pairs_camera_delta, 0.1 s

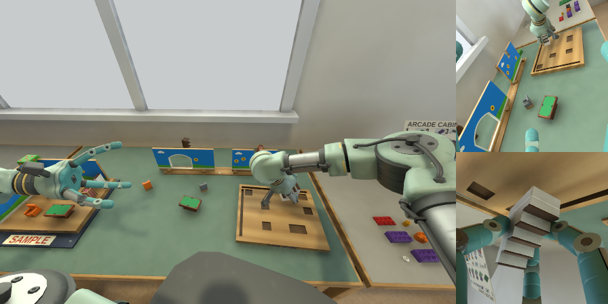R 238 141 632, 57 42 71, -25 -73 63, 30, tips 0 -33 148, 15 8 149, -16 9 149. L -282 65 422, 96 -1 29, 24 58 -78, 142, tips 0 82 147, 71 -41 147, -71 -41 147. Base. Camera 590, 0 -78 -63

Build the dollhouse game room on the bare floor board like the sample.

R: position x=+51 y=-5 z=+15 rotation rx=+0.4 ry=+9.4 rz=+7.5 grip=-15 thumb thumb_x=+0 thumb_y=+11 thumb_z=-3 index index_x=-1 index_y=-4 index_z=-1 middle middle_x=+1 middle_y=-5 middle_z=-1 | L: position x=+0 y=+0 z=+0 rotation rx=+0.1 ry=+0.0 rz=+0.1 | base forward=+0 left=+0 turn_left=+0.0
